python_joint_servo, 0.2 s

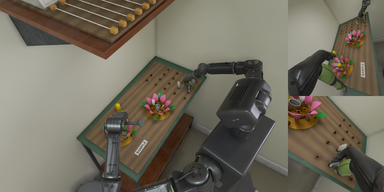R joints 64 72 -87 90 74 -44 14, 469 -422 59, -21 -5 -98, 96 15 -22, 3, tips 15 37 125, 24 53 126, 7 55 125, -10 41 66, -22 39 59. L joints 67 57 -46 113 84 -80 5, 461 201 311, 0 0 -100, -70 72 0, 96, tips 15 12 123, 21 -106 124, 4 -106 125, -13 -107 122, -28 -104 102. Torso joints 477. Base. Camera 15 488 1192, 45 -44 -78, -73 -68 -4
right.servo_j([1.123, 1.251, -1.524, 1.567, 1.295, -0.775, 0.251])
right.gripper.move(0.003)
right.move_thumb(0.015, 0.037, 0.125)
right.move_index(0.024, 0.053, 0.126)
right.move_middle(0.007, 0.055, 0.125)
right.move_ring(-0.010, 0.041, 0.066)
right.move_little(-0.022, 0.039, 0.059)
left.servo_j([1.163, 0.991, -0.799, 1.976, 1.470, -1.401, 0.081])
left.gripper.move(0.096)
left.move_thumb(0.015, 0.012, 0.123)
left.move_index(0.021, -0.106, 0.124)
left.move_middle(0.004, -0.106, 0.125)
left.move_ring(-0.013, -0.107, 0.122)
left.move_little(-0.028, -0.104, 0.102)
torso.move(0.477)
base.move(0.000, 0.000, 0.000)

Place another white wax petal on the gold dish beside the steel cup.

right.servo_j([1.126, 1.251, -1.522, 1.568, 1.295, -0.781, 0.252])
right.gripper.move(0.000)
right.move_thumb(0.017, 0.052, 0.120)
right.move_index(0.022, 0.047, 0.124)
right.move_middle(0.006, 0.050, 0.123)
right.move_ring(-0.010, 0.041, 0.063)
right.move_little(-0.021, 0.040, 0.056)
